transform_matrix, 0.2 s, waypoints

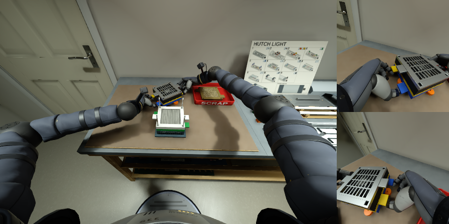R 684 -65 34, -39 61 -69, 88 47 -7, 27, tips 15 18 124, 14 76 125, 7 44 74, -10 40 66, -21 39 59. L 596 79 33, 40 -63 -67, -87 -48 -7, 27, tips 14 -18 124, 15 -75 125, 6 -44 75, -10 -40 66, -22 -39 59. Base. Head 0 48. Camera 130 0 466, 67 0 -74, 0 -100 0
right matrix: -0.285 0.878 -0.386 0.684 0.634 0.474 0.611 -0.065 0.719 -0.071 -0.692 0.034; gripper: 0.027; thumb: 0.015 0.018 0.124; index: 0.014 0.076 0.125; middle: 0.007 0.044 0.074; ring: -0.010 0.040 0.066; little: -0.021 0.039 0.059
left matrix: 0.276 -0.874 0.400 0.596 -0.610 -0.481 -0.630 0.079 0.743 -0.070 -0.666 0.033; gripper: 0.027; thumb: 0.014 -0.018 0.124; index: 0.015 -0.075 0.125; middle: 0.006 -0.044 0.075; ring: -0.010 -0.040 0.066; little: -0.022 -0.039 0.059
base: 0.000 0.000 0.000
head: -0.002 0.837

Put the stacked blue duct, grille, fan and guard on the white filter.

right matrix: -0.286 0.877 -0.386 0.684 0.634 0.475 0.610 -0.065 0.719 -0.070 -0.692 0.040; index: 0.015 0.075 0.125
left matrix: 0.276 -0.874 0.401 0.597 -0.609 -0.481 -0.630 0.079 0.743 -0.070 -0.665 0.039; gripper: 0.026; thumb: 0.016 -0.018 0.124; index: 0.014 -0.075 0.126; ring: -0.010 -0.040 0.065; little: -0.021 -0.039 0.059
head: -0.003 0.837
